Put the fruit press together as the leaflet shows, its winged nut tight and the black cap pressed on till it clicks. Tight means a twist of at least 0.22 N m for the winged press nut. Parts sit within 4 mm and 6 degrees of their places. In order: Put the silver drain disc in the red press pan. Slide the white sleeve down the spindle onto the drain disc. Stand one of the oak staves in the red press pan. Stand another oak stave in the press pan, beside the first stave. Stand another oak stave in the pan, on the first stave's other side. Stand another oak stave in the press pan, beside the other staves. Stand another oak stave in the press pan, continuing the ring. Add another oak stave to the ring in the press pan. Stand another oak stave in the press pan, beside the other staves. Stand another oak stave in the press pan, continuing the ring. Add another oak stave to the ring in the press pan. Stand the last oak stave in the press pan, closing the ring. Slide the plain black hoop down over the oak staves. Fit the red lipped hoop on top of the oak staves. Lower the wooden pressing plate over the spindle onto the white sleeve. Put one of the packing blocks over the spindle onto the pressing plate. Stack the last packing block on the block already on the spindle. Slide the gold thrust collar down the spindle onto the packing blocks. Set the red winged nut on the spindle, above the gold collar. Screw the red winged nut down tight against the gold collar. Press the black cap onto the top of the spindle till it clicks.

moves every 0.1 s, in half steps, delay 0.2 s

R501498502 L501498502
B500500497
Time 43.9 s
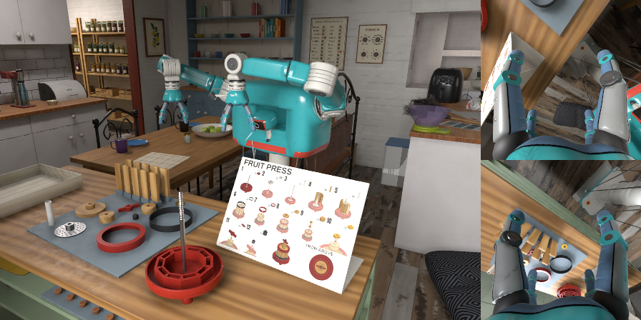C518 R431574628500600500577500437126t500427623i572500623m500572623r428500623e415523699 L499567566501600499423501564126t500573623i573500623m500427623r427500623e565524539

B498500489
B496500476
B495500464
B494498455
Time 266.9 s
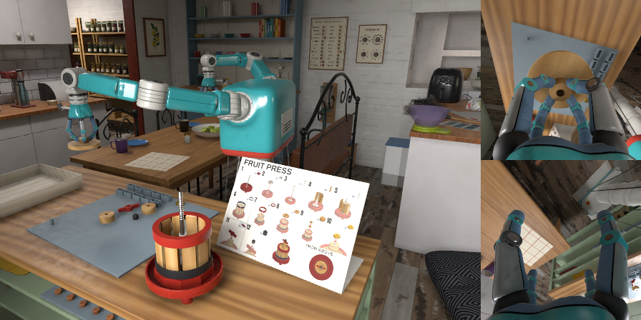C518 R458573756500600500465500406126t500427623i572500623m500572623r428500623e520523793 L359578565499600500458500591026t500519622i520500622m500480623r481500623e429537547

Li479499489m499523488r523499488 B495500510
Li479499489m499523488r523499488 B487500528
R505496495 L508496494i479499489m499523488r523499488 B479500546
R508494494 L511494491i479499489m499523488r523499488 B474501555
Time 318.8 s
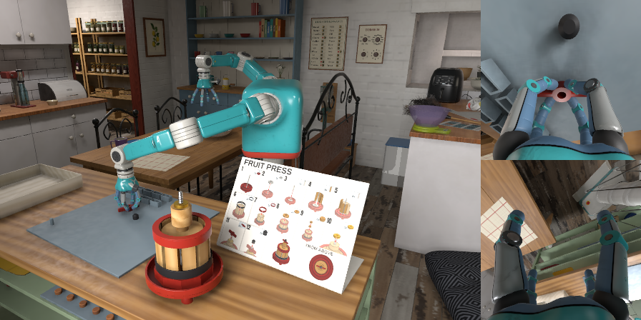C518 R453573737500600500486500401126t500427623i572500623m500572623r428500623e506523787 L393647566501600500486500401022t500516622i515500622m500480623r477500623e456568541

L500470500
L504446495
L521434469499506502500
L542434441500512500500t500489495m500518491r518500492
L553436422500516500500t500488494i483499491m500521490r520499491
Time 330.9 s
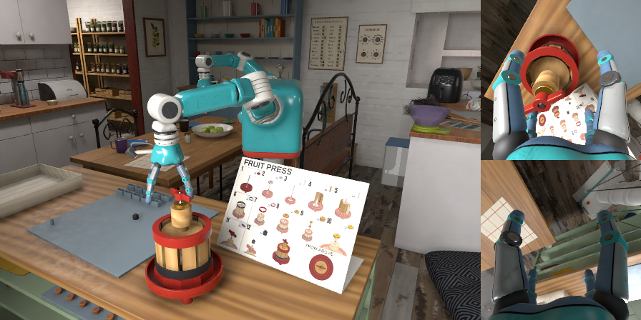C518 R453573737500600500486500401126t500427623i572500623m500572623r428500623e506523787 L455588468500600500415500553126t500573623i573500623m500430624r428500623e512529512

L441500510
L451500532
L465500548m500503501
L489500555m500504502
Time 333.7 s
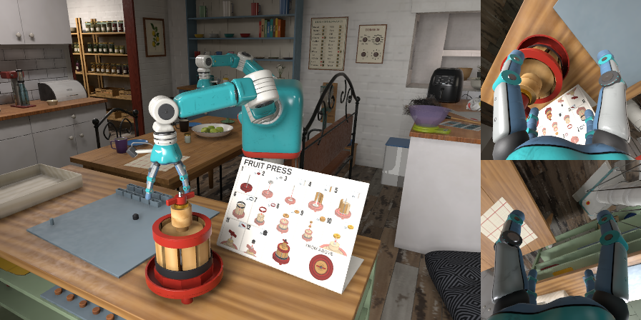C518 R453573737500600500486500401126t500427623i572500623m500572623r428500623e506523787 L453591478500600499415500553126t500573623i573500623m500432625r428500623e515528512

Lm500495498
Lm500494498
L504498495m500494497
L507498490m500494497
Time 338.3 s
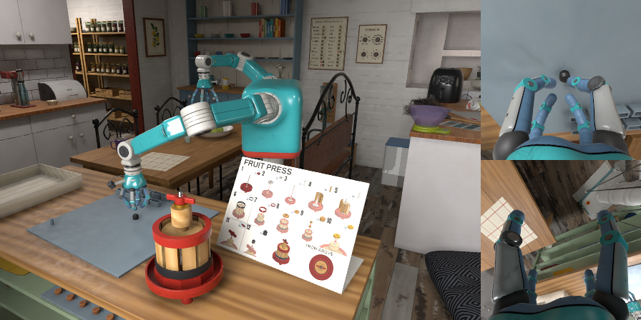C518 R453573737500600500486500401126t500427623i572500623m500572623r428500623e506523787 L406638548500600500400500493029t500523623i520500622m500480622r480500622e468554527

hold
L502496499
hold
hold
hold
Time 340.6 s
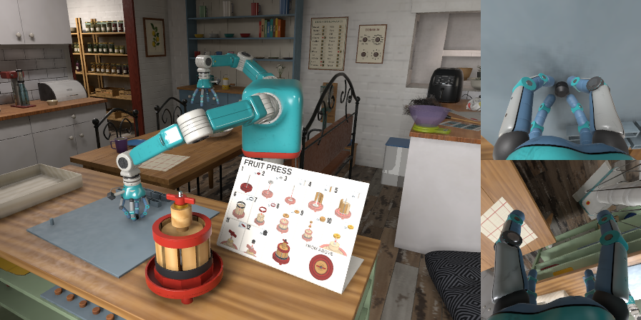C518 R453573737500600500486500401126t500427623i572500623m500572623r428500623e506523787 L404647548501600500400501491028t500521624i521500623m500479623r479500623e465559529

Lt500494500i495500500m500505500r505500500
Lt500494500i495500500m500505500r505500500
Lt500499499i495500500m500500499r501500500
Lt500493496i492500496m500510495r509500495
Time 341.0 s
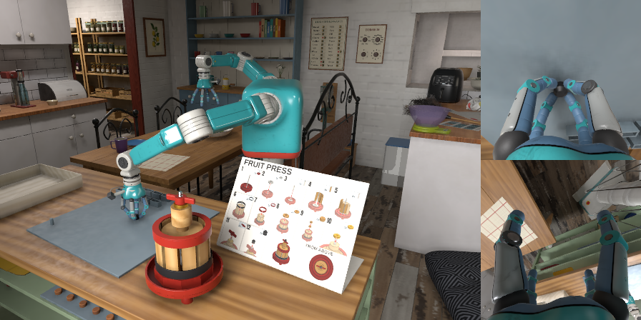C518 R453573737500600500486500401126t500427623i572500623m500572623r428500623e506523787 L404647548500600500400500491018t500515625i516500624m500483624r483500624e465559529

Lt500486492i484500490m500518490r518500490
Lt500484491i481500488m500521488r521500488
Lt500487493i485500491m500517491r517500491
Li486500492
hold
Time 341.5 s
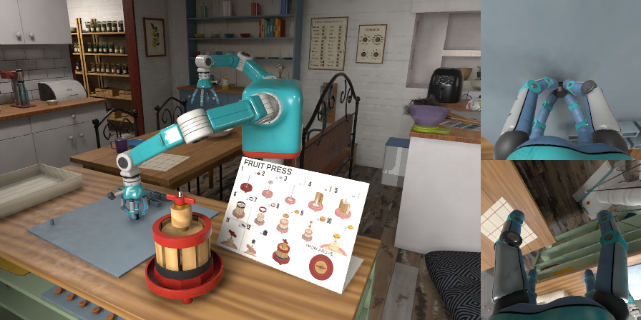C518 R453573737500600500486500401126t500427623i572500623m500572623r428500623e506523787 L404647548501600500400500491016t500514623i515500623m500484623r485500623e465559529

hold
L502492501
L502472501
L504448495
L515430475499490502500
L532422455500478500500e545444465
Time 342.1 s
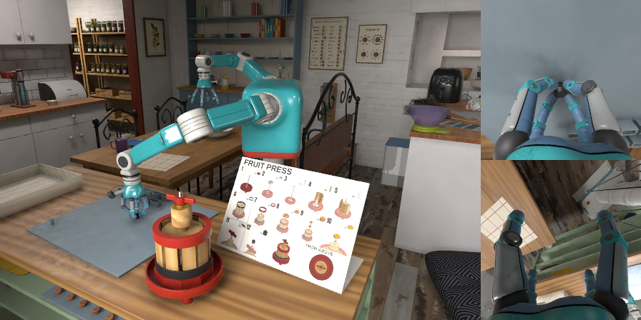C518 R453573737500600500486500401126t500427623i572500623m500572623r428500623e506523787 L404645549501600500400501491016t500514623i515500622m500484623r485500623e466558529

L543424437502472501500
L546428432502470501500
L547428430500470500500
L547430430501470498500
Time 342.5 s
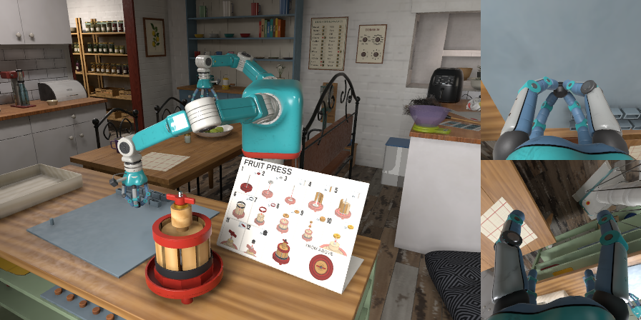C518 R453573737500600500486500401126t500427623i572500623m500572623r428500623e506523787 L410630540500600500403500478016t500514623i515500622m500484623r485500623e475548522

L547428428501468498500
L547428430500468500500
L547430430500470500500
L547432428500470500500
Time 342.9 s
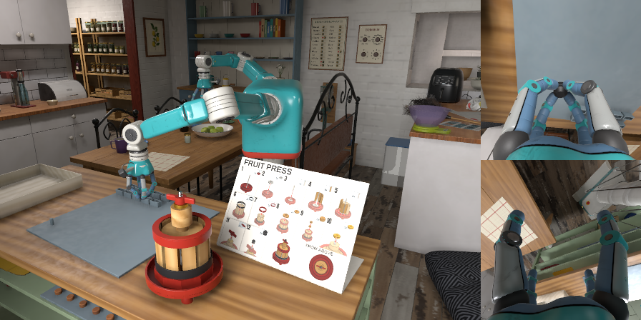C518 R453573737500600500486500401126t500427623i572500623m500572623r428500623e506523787 L419617527500600500409500459016t500514623i515500622m500484623r485500623e489539515

L548436426500468500500
L550438425499468498500
L553444422501470498500
L555448418500470500500
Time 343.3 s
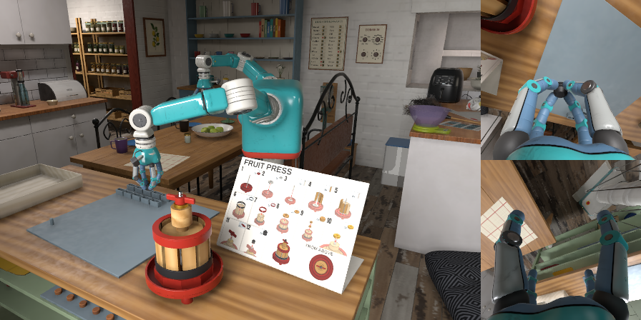C518 R453573737500600500486500401126t500427623i572500623m500572623r428500623e506523787 L431601510499600500423500436016t500514623i515500622m500484623r485500623e502533513

L557454416500468500500
L557456416500468500500
L557458416498468499500
L557460416498470499500
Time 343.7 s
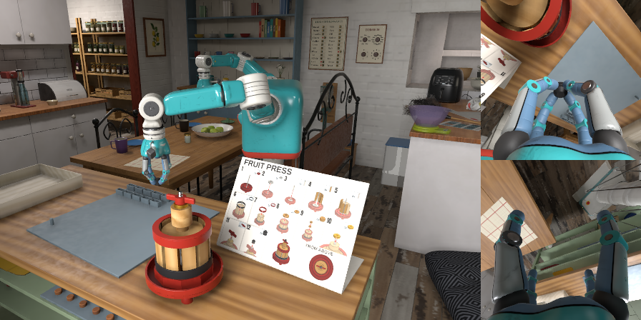C518 R453573737500600500486500401126t500427623i572500623m500572623r428500623e506523787 L442590493500600501440500420016t500514623i515500622m500484623r485500623e512530512

L557460416500470500500
L555460418500470500500
L547466430500474500500
L536474448500480500500
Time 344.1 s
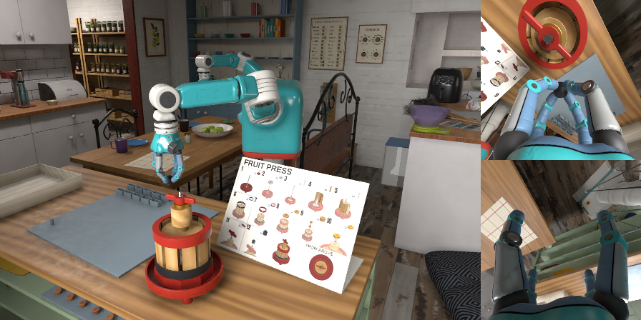C518 R453573737500600500486500401126t500427623i572500623m500572623r428500623e506523787 L455582475500600500460500408016t500514623i515500622m500484623r485500623e516528512

L521486471499490498500i484499492m499518491r518499490
Li484499492m499518491r518499490
Li485499492m499518491r518499490
L500498500500500500500i484499492m499518491r518499490
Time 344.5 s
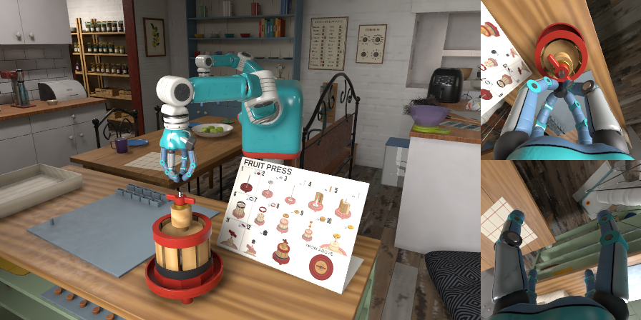C518 R453573737500600500486500401126t500427623i572500623m500572623r428500623e506523787 L462577464499600501474500403016t500514623i515500622m500484623r485500623e515528512

hold
hold
L502512494t500485492i481499490m499521489r521499488
L503526488t500482489i477499485m499525485r525499484
L503528490t500481489i476499485m499526484r526499483
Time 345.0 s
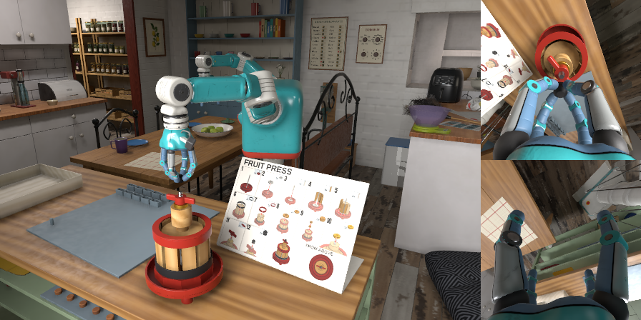C518 R453573737500600500486500401126t500427623i572500623m500572623r428500623e506523787 L462577463500600500474500403016t500514623i515500623m500484623r485500623e515528512

L502522494m499526484r526499483
L501516498i476499485m499526484r526499483
L502514501
L502512501
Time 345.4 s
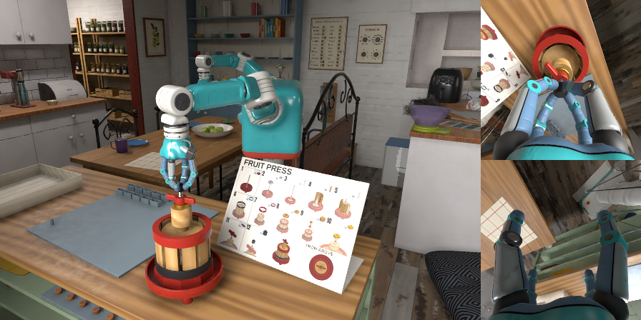C518 R453573737500600500486500401126t500427623i572500623m500572623r428500623e506523787 L463582461500600500474500403015t500513623i514500622m500484623r485500623e514529512

L502512501
L500510500
L500512500t500480488i475499484m499527483r527499482
L500512500500500500500t500478486i472499481m499530480r530499479
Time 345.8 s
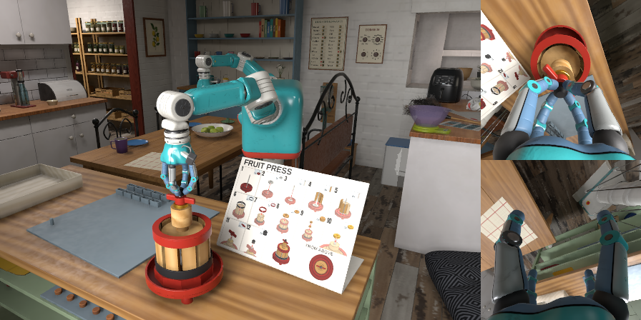C518 R453573737500600500486500401126t500427623i572500623m500572623r428500623e506523787 L463585461500600500474500403015t500513623i514500622m500484623r485500623e514529512

Lt500476484i469499477m499533477r532499476
L501510498m499532477r532499476
Li470499478m499532477r532499476
Li470499478m499532477r532499476
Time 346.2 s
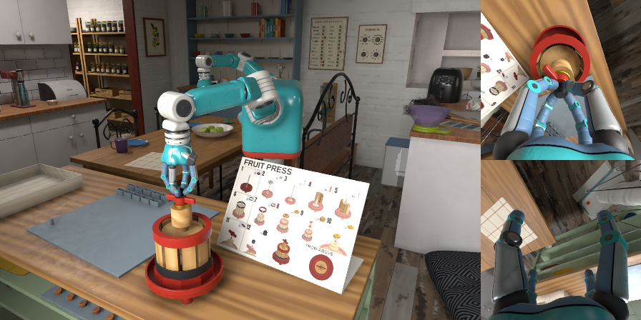C518 R453573737500600500486500401126t500427623i572500623m500572623r428500623e506523787 L463586461499600500475500403015t500513623i514500622m500485623r485500622e514529512

hold
hold
L501506498
L501502498
L501498498
L501494498
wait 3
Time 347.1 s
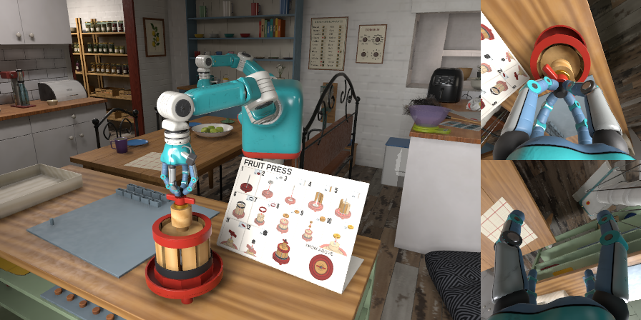C518 R453573737500600500486500401126t500427623i572500623m500572623r428500623e506523787 L463585461500600500474500403015t500513623i514500622m500484623r485500622e514529512

Lt500487493i483499490m499518490r518499490
Lt500500499i499500500m500501500r501500500
Lt500502500i501500500m500499500r499500500
Lt500503500i502500500m500498500r498500500
Lt500503499i503500499m500497499r497500499
Lt500508500i508500500m500493500r493500500
Lt500512500i512500500m500487499r488500500
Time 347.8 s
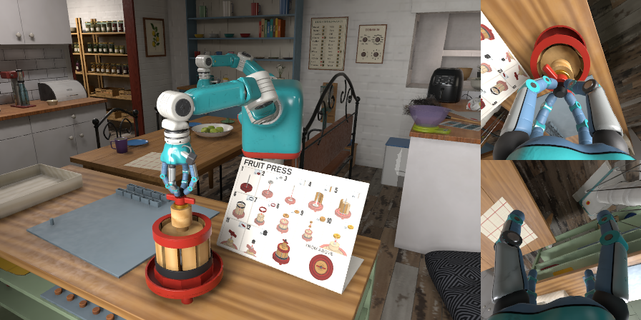C518 R453573737500600500486500401126t500427623i572500623m500572623r428500623e506523787 L463585461500600500474500403021t500516623i517500623m500481623r483500623e514529512

Lm500491500r491500500
Lm500495500r494500500
hold
hold
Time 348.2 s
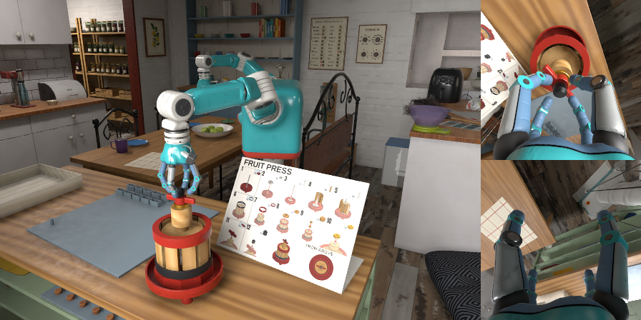C518 R453573737500600500486500401126t500427623i572500623m500572623r428500623e506523787 L463585461500600500474500403042t500527623i527500623m500471623r473500623e514529512

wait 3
L502484501
L502460501
L506438510t500509500i509500500m500492500r491500500
L512426524t500513500i513500500m500487500r487500500
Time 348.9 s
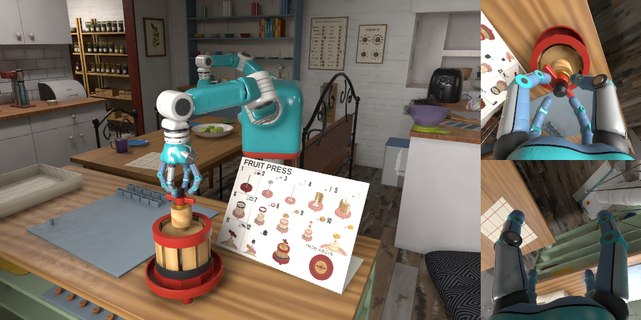C518 R453573737500600500486500401126t500427623i572500623m500572623r428500623e506523787 L463584461500600500474500403044t500528623i529500623m500471623r472500623e514529512

L524432546r488500500e551486502
L536450571i507500500m500493500e577486505
L544466585
L545474590t500501500
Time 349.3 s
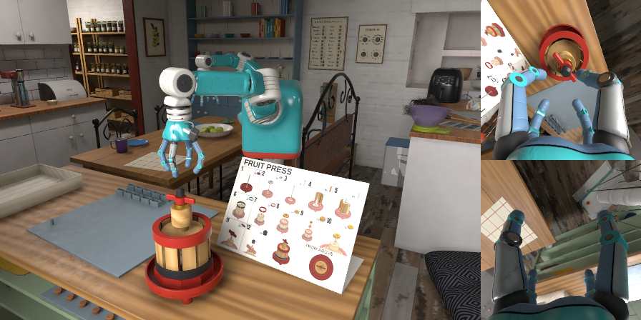C518 R453573737500600500486500401126t500427623i572500623m500572623r428500623e506523787 L465570467500600500474500403064t500539623i539500623m500461623r462500623e520526513

L540480584
L532488569
L520496545
L511498520
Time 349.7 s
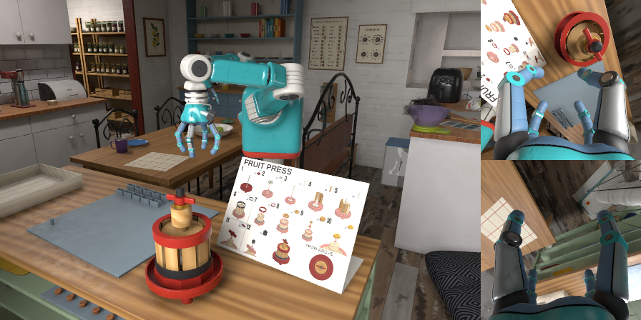C518 R453573737500600500486500401126t500427623i572500623m500572623r428500623e506523787 L474565485500600499474499403069t500541623i542500623m500459623r459500623e538523517

hold
hold
hold
hold
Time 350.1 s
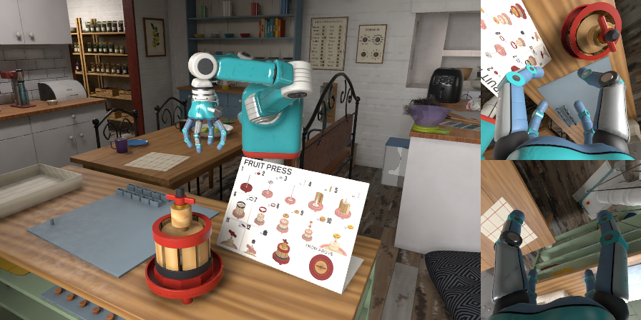C518 R453573737500600500486500401126t500427623i572500623m500572623r428500623e506523787 L477564491500600500474500403069t500541623i542500623m500459623r459500623e542522519

hold
hold
hold
hold
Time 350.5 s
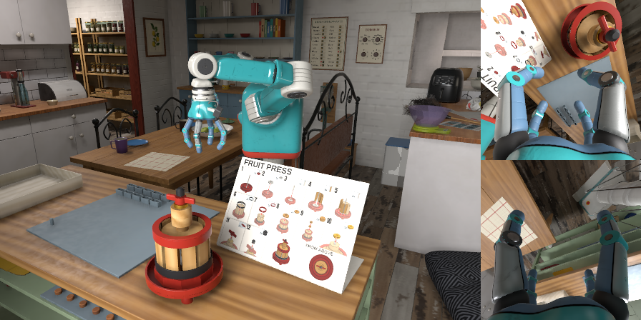C518 R453573737500600500486500401126t500427623i572500623m500572623r428500623e506523787 L476564491500600500474500403069t500541623i542500623m500459623r459500623e542522519

hold
hold
hold
hold
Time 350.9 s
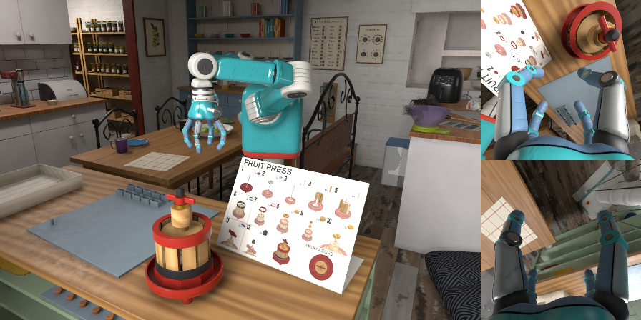C518 R453573737500600500486500401126t500427623i572500623m500572623r428500623e506523787 L476564491500600500474500403069t500541623i542500623m500459623r459500623e542522519

done
